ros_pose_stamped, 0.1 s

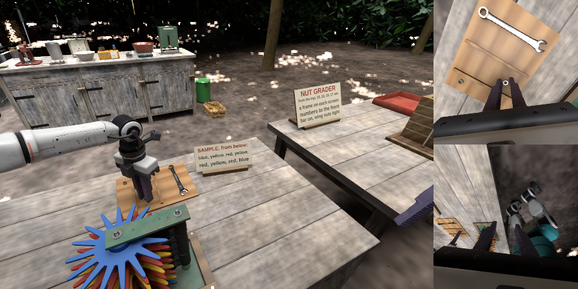R 415 -191 263, -25 43 -87, -86 -51 0, 50. L 502 417 20, 0 0 -100, -10 -99 0, 21. Base. Camera 153 31 534, 78 29 -55, 35 -94 0
right_pose: {position: {x: 0.4146, y: -0.1906, z: 0.2632}, orientation: {x: -0.841, y: 0.476, z: 0.224, w: 0.127}}
right_gripper: {position: 0.0501}
left_pose: {position: {x: 0.5023, y: 0.4165, z: 0.0203}, orientation: {x: -0.999, y: 0.051, z: 0.001, w: 0.001}}
left_gripper: {position: 0.0209}
base: {forward: 0.0000, left: 0.0000, turn_left: 0.000}

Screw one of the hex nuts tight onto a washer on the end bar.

left_pose: {position: {x: 0.5023, y: 0.4162, z: 0.0208}, orientation: {x: -0.999, y: 0.051, z: 0.001, w: 0.001}}
left_gripper: {position: 0.0000}
